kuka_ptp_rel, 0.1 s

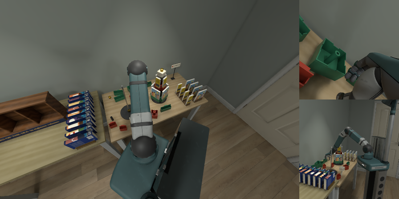R joints 56 52 97 -13 -10, 428 -528 112, -1 -16 -99, 67 -74 11, 36, tips 15 22 124, 21 72 125, 4 75 125. Torso joints 646. Base. Head -62 50. Camera -25 105 873, 29 -57 -77, -89 -46 0

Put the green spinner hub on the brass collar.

PTP_REL {A1 -1.10, A2 2.36, A3 -5.58, A4 3.16, A5 -4.75}
GRIP(35.9)
SET_thumb({thumb_x 0.0, thumb_y -7.1, thumb_z 0.8})
SET_index({index_x 0.0, index_y 5.2, index_z 0.8})
SET_middle({middle_x 0.0, middle_y 1.2, middle_z -0.2})
